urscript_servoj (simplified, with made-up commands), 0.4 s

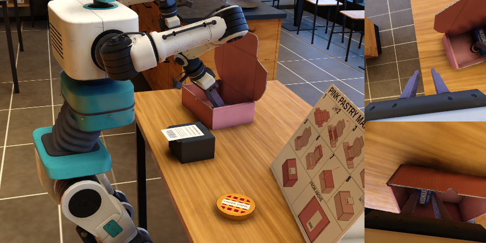R joints 105 7 -121 110 58 -68 -66, 487 -7 844, 56 0 -83, 0 100 0, 43. L joints 86 64 -73 116 85 -95 41, 450 294 957, 21 0 -98, -17 -98 -4, 40. Torso joints 323. Base. Camera -294 -1344 1511, 39 82 -43, 91 -42 1
right: servoj([1.8245, 0.1283, -2.1095, 1.9120, 1.0184, -1.1828, -1.1500])
right: rq_move(169)
left: servoj([1.5042, 1.1237, -1.2788, 2.0302, 1.4827, -1.6603, 0.7071])
left: rq_move(174)
set_torso([0.323])
set_base([0.000, 0.000, 0.0000])

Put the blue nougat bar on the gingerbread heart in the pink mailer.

right: servoj([1.8092, 0.1239, -2.1184, 1.9046, 1.0023, -1.1787, -1.1434])
right: rq_move(147)
